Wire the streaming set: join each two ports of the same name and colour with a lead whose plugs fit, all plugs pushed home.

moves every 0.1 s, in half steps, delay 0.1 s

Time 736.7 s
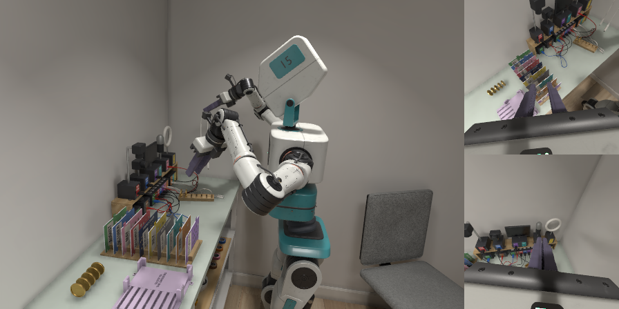C517 R467570661425553539546500589002e545572694 L468604523457582538567500575030e522583435

hold
hold
hold
hold
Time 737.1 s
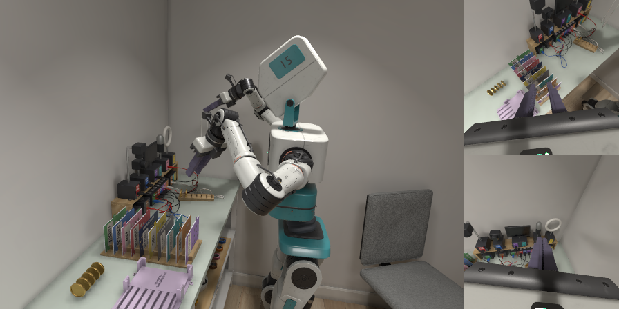C517 R467570661425553539546500589002e545572694 L468604523457582538567500575030e522583435

hold
hold
hold
hold
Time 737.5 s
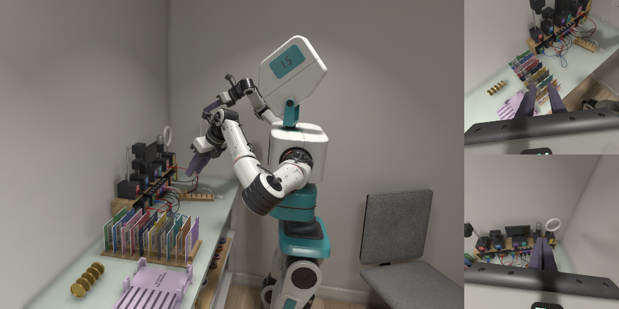C517 R467570661425553539546500589002e545572694 L468604523457582538567500575030e522583435

hold
hold
hold
hold
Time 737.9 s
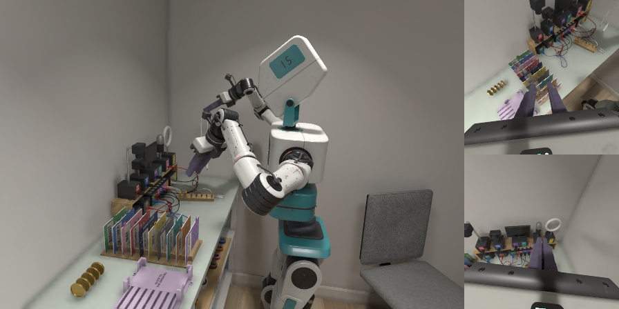C517 R467570661425553539546500589002e545572694 L468604523457582538567500575030e522583435

hold
hold
hold
hold
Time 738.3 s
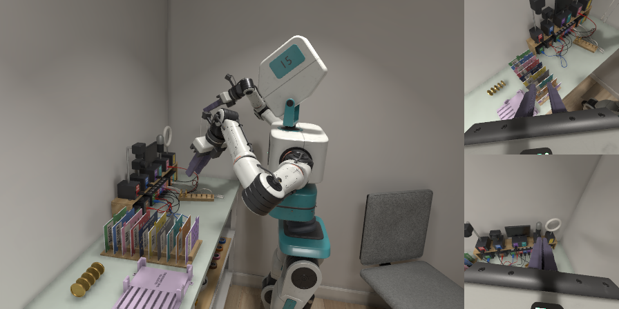C517 R467570661425553539546500589002e545572694 L468604523457582538567500575030e522583435

hold
hold
hold
hold
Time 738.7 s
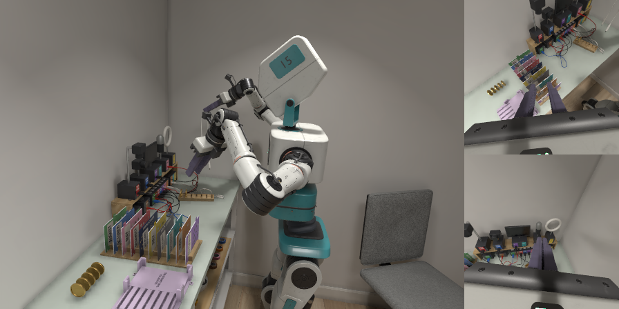C517 R467570661425553539546500589002e545572694 L468604523457582538567500575030e522583435

hold
hold
hold
hold
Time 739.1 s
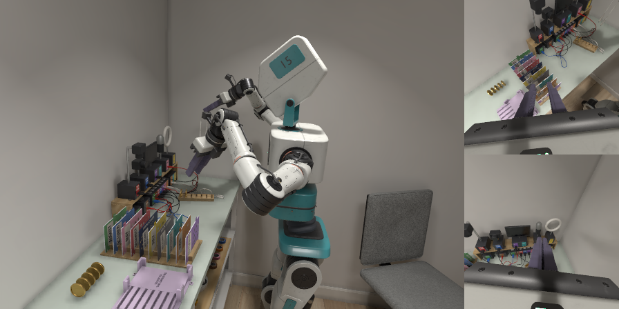C517 R467570661425553539546500589002e545572694 L468604523457582538567500575030e522583435

hold
hold
hold
hold
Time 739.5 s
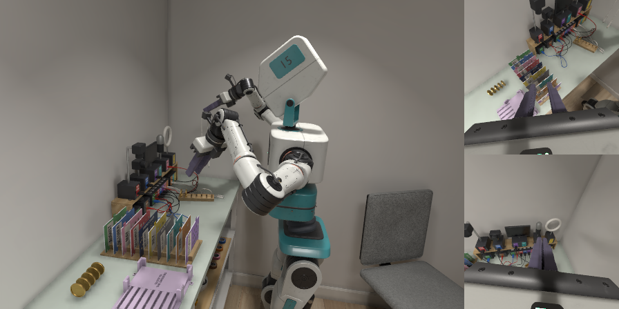C517 R467570661425553539546500589002e545572694 L468604523457582538567500575030e522583435

hold
hold
hold
hold
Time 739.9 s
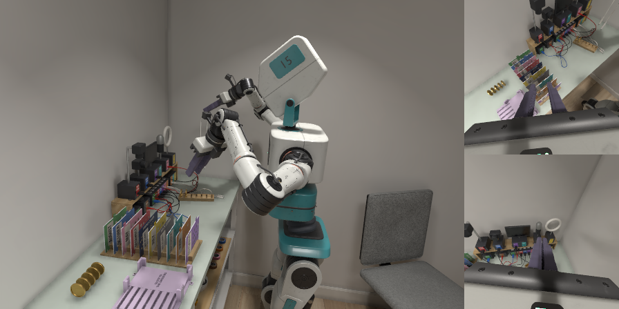C517 R467570661425553539546500589002e545572694 L468604523457582538567500575030e522583435

hold
hold
hold
hold
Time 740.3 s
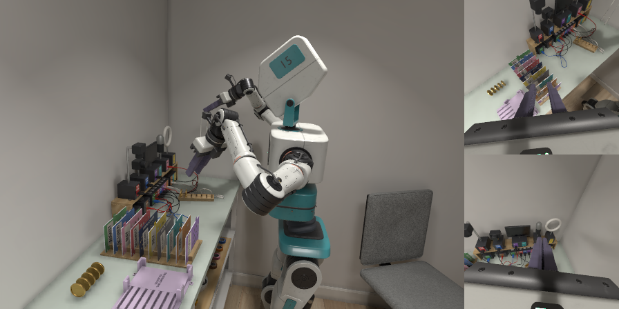C517 R467570661425553539546500589002e545572694 L468604523457582538567500575030e522583435

hold
hold
hold
hold
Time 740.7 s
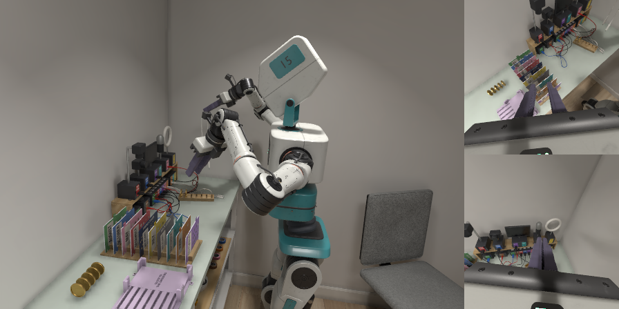C517 R467570661425553539546500589002e545572694 L468604523457582538567500575030e522583435

hold
hold
hold
hold
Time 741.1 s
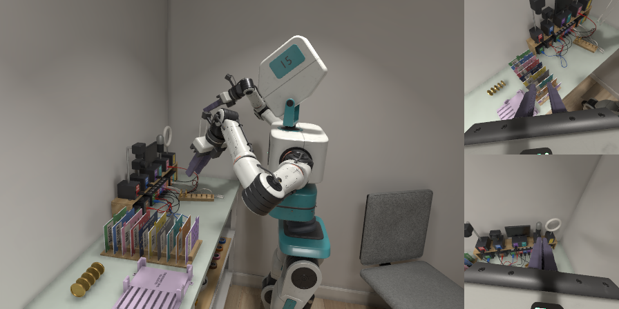C517 R467570661425553539546500589002e545572694 L468604523457582538567500575030e522583435

hold
hold
hold
hold
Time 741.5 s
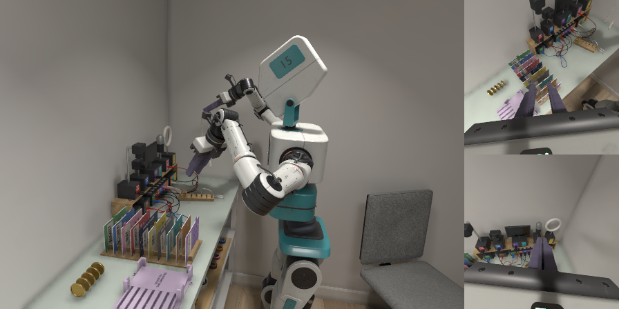C517 R467570661425553539546500589002e545572694 L468604523457582538567500575030e522583435

hold
hold
hold
hold
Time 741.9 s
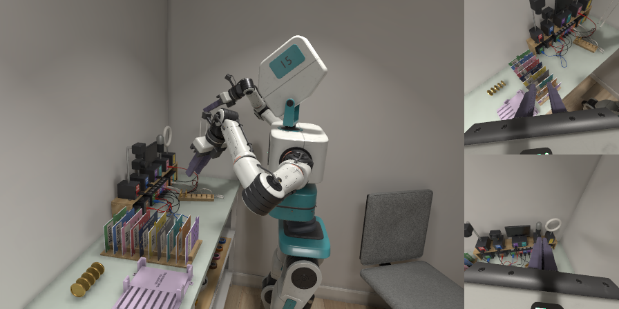C517 R467570661425553539546500589002e545572694 L468604523457582538567500575030e522583435

hold
hold
hold
hold
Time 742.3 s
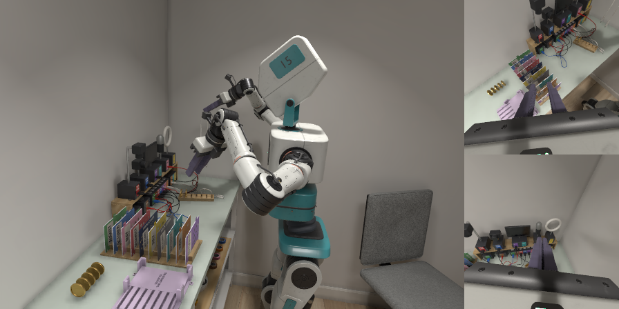C517 R467570661425553539546500589002e545572694 L468604523457582538567500575030e522583435

hold
hold
hold
hold
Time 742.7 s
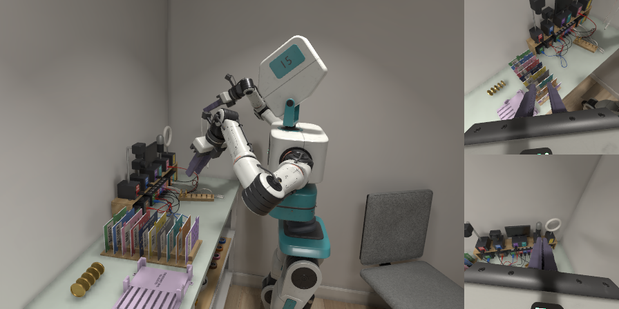C517 R467570661425553539546500589002e545572694 L468604523457582538567500575030e522583435

hold
hold
hold
hold
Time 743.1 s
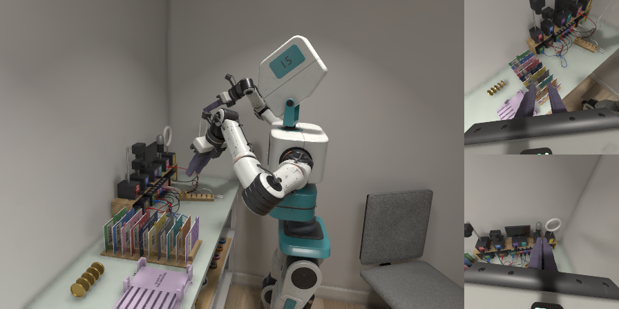C517 R467570661425553539546500589002e545572694 L468604523457582538567500575030e522583435

hold
hold
hold
hold
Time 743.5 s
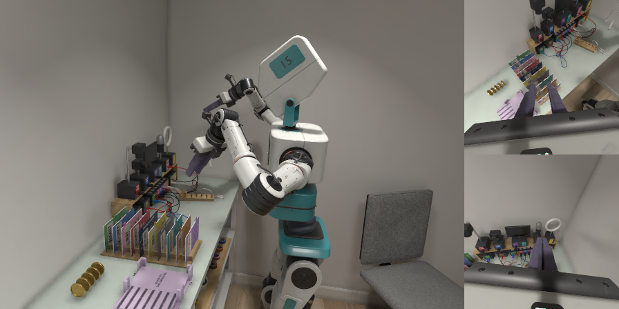C517 R467570661425553539546500589002e545572694 L468604523457582538567500575030e522583435

hold
hold
hold
hold
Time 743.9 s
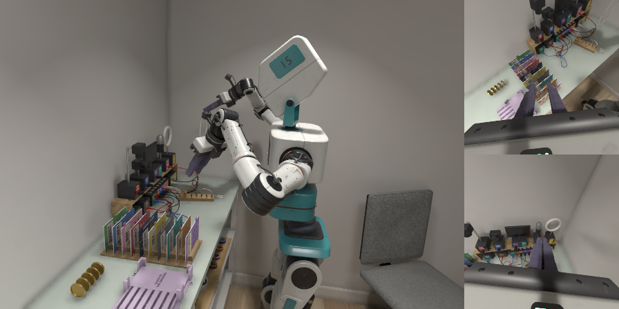C517 R467570661425553539546500589002e545572694 L468604523457582538567500575030e522583435

hold
hold
hold
hold
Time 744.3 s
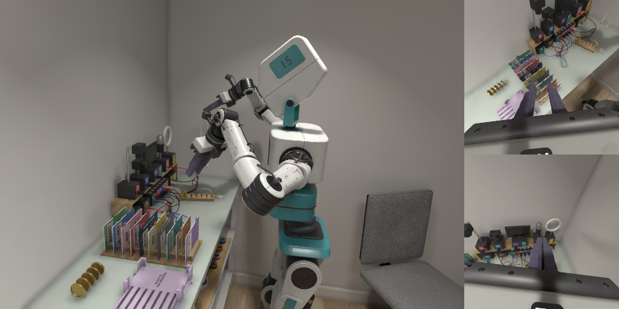C517 R467570661425553539546500589002e545572694 L468604523457582538567500575030e522583435

hold
hold
hold
hold
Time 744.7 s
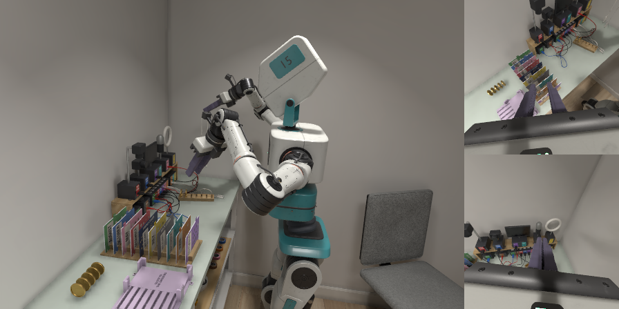C517 R467570661425553539546500589002e545572694 L468604523457582538567500575030e522583435

hold
hold
hold
hold
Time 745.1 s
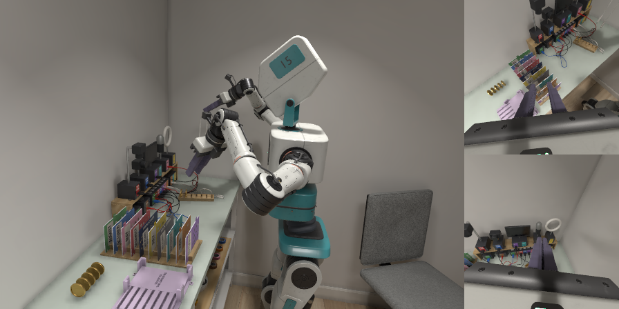C517 R467570661425553539546500589002e545572694 L468604523457582538567500575030e522583435

hold
hold
hold
hold
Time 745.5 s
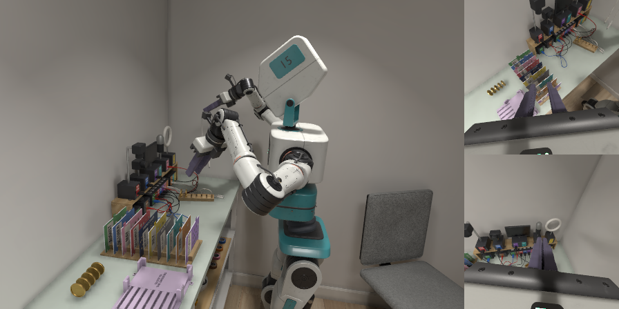C517 R467570661425553539546500589002e545572694 L468604523457582538567500575030e522583435

hold
hold
hold
hold
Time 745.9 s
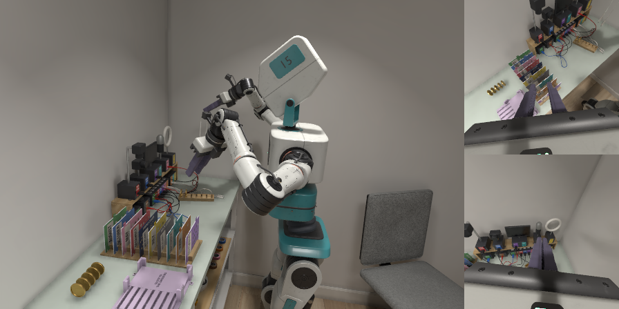C517 R467570661425553539546500589002e545572694 L468604523457582538567500575030e522583435

hold
hold
hold
hold
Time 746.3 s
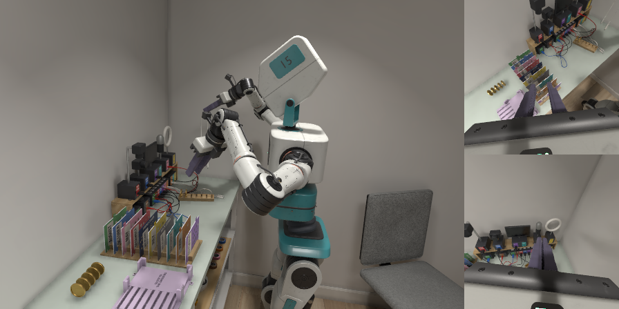C517 R467570661425553539546500589002e545572694 L468604523457582538567500575030e522583435

hold
hold
hold
hold
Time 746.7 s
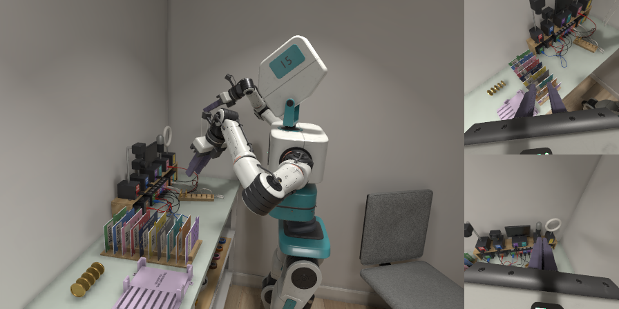C517 R467570661425553539546500589002e545572694 L468604523457582538567500575030e522583435

hold
hold
hold
hold
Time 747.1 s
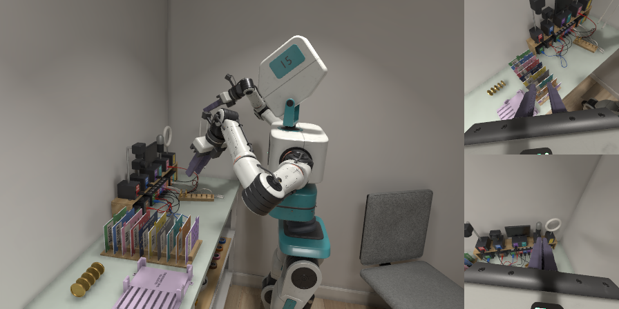C517 R467570661425553539546500589002e545572694 L468604523457582538567500575030e522583435

hold
hold
hold
hold
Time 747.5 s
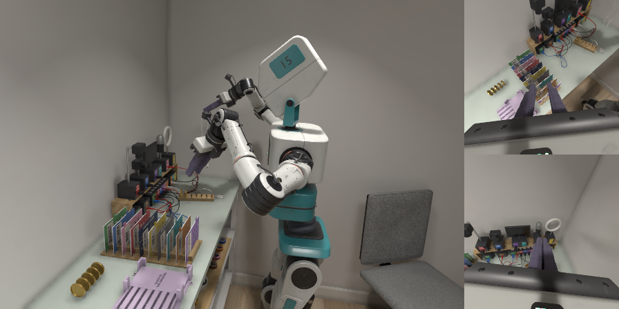C517 R467570661425553539546500589002e545572694 L468604523457582538567500575030e522583435

hold
hold
hold
hold
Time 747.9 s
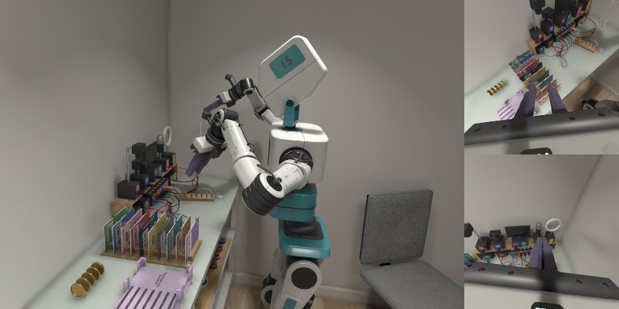C517 R467570661425553539546500589002e545572694 L468604523457582538567500575030e522583435

hold
hold
hold
hold
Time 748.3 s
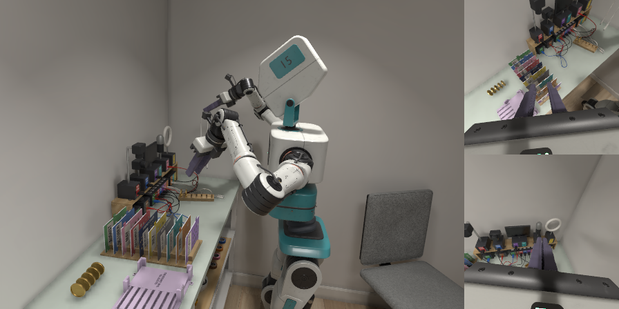C517 R467570661425553539546500589002e545572694 L468604523457582538567500575030e522583435

hold
hold
hold
hold
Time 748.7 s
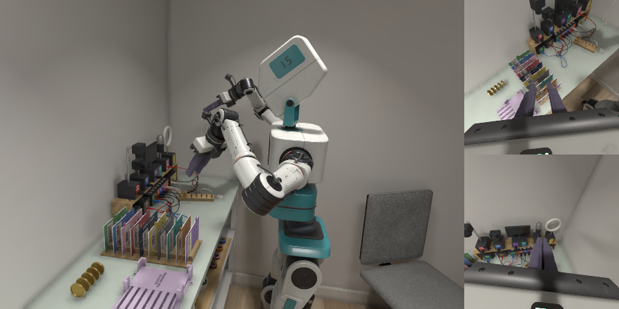C517 R467570661425553539546500589002e545572694 L468604523457582538567500575030e522583435

hold
hold
hold
hold
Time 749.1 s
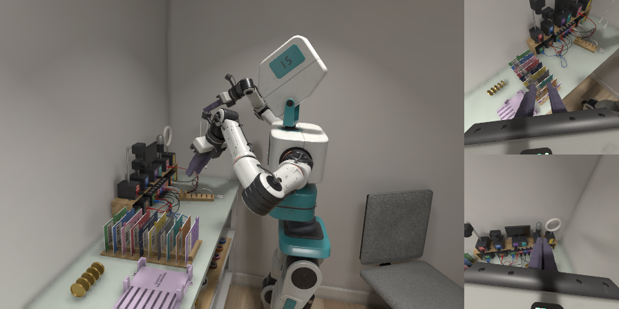C517 R467570661425553539546500589002e545572694 L468604523457582538567500575030e522583435

hold
hold
hold
hold
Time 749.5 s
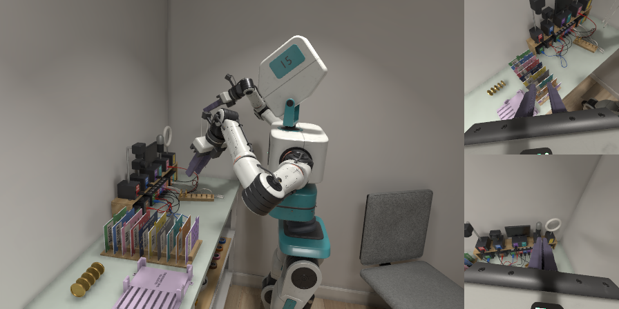C517 R467570661425553539546500589002e545572694 L468604523457582538567500575030e522583435

hold
hold
hold
hold
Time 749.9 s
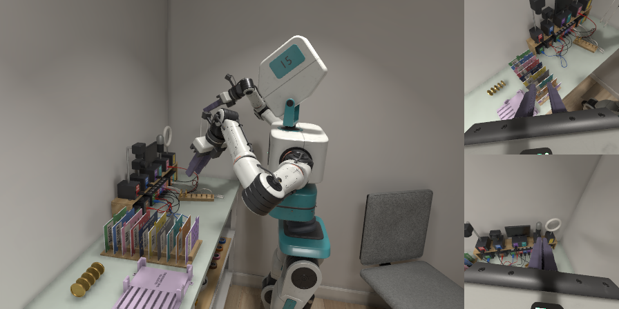C517 R467570661425553539546500589002e545572694 L468604523457582538567500575030e522583435

hold
hold
hold
hold
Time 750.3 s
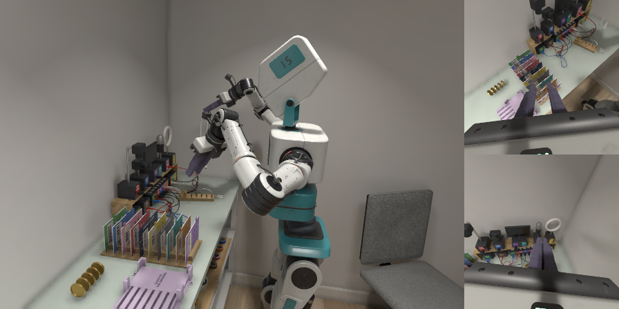C517 R467570661425553539546500589002e545572694 L468604523457582538567500575030e522583435

hold
hold
hold
hold
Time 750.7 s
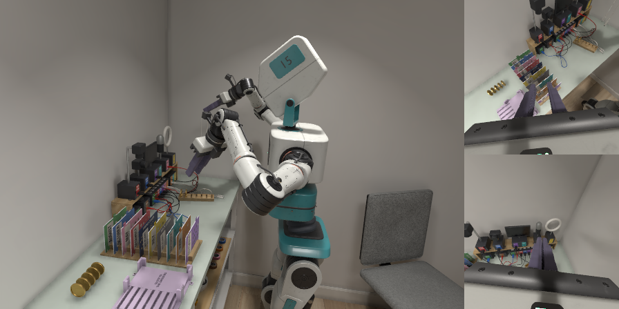C517 R467570661425553539546500589002e545572694 L468604523457582538567500575030e522583435

hold
hold
hold
hold
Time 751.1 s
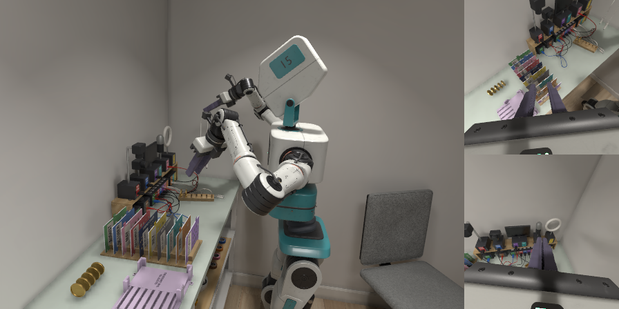C517 R467570661425553539546500589002e545572694 L468604523457582538567500575030e522583435

hold
hold
hold
hold
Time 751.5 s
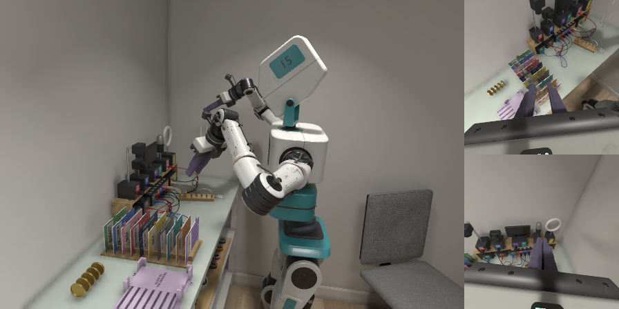C517 R467570661425553539546500589002e545572694 L468604523457582538567500575030e522583435

hold
hold
hold
hold
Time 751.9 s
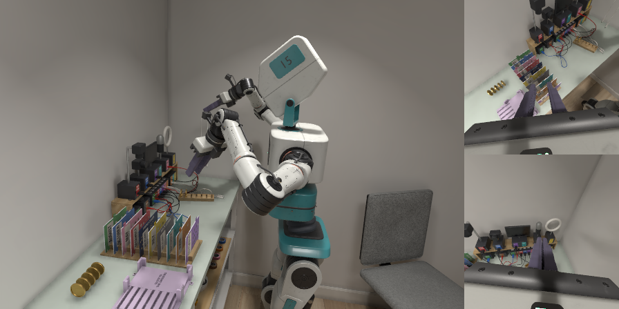C517 R467570661425553539546500589002e545572694 L468604523457582538567500575030e522583435

hold
hold
hold
hold
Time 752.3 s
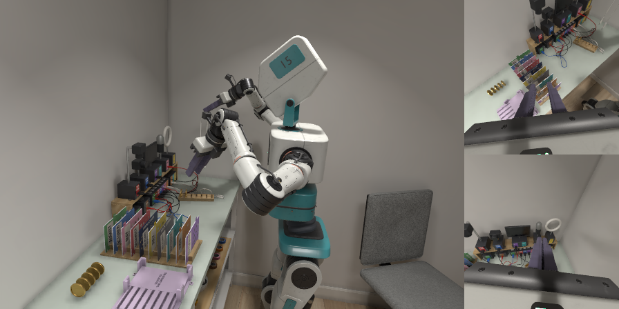C517 R467570661425553539546500589002e545572694 L468604523457582538567500575030e522583435

hold
hold
hold
hold
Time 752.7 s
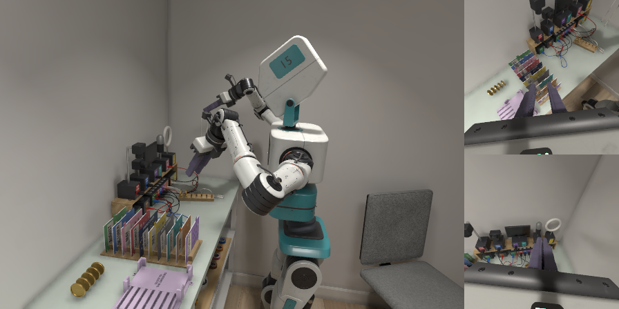C517 R467570661425553539546500589002e545572694 L468604523457582538567500575030e522583435

hold
hold
hold
hold
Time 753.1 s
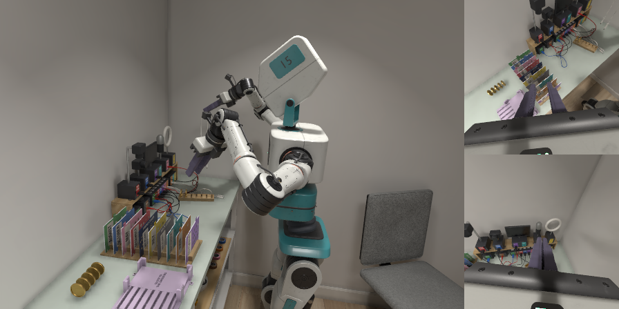C517 R467570661425553539546500589002e545572694 L468604523457582538567500575030e522583435

hold
hold
hold
hold
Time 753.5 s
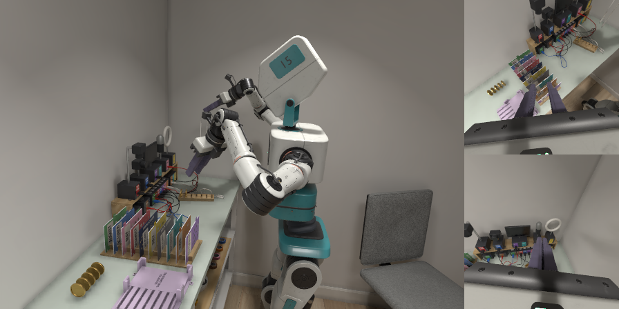C517 R467570661425553539546500589002e545572694 L468604523457582538567500575030e522583435

hold
hold
hold
hold
